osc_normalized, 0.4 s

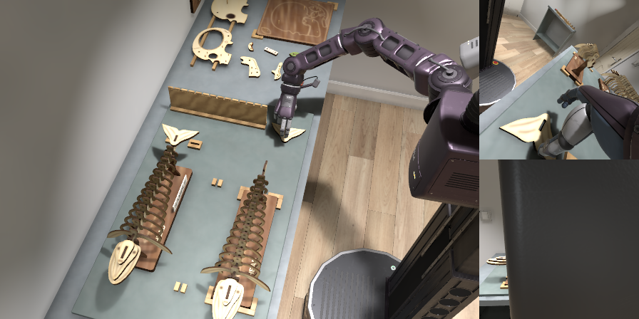R 449 -321 77, 0 0 -100, 8 100 0, 72, tips 13 -3 104, 20 82 105, 6 81 105, -9 34 55, -18 33 50. Base. Camera 402 703 1289, 12 -57 -81, -98 -21 0

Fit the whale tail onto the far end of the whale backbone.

[0.004, 0.000, -0.082, 0.000, 0.000, 0.000, -0.81, 0.000, 0.000, 0.000, 0.000, 0.000, 0.000, 0.000, 0.000, 0.000, 0.000, 0.000, 0.000, 0.000, 0.000, 0.000, 0.000, 0.000, 0.000]
